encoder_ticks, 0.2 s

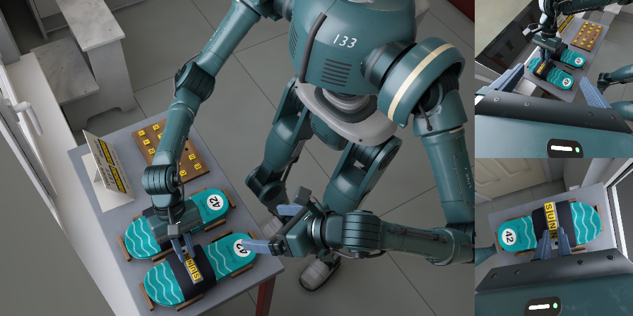R joints 51 1 -50 61 -126 75 -38, 551 65 94, 10 46 -88, 98 -21 0, 14. L joints 23 52 -8 119 93 -77 131, 438 199 294, 31 -72 -62, -95 -19 -26, 110. Torso joints 466. Base. Camera 772 496 1179, -37 -43 -83, -77 64 1
2627,2059,1485,2742,611,2901,1620,14,2313,2643,1957,3397,3102,1173,3538,110,466,0,0,2048

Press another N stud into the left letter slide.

2625,2047,1480,2712,608,2883,1608,0,2315,2641,1955,3390,3103,1172,3535,110,465,0,0,2048
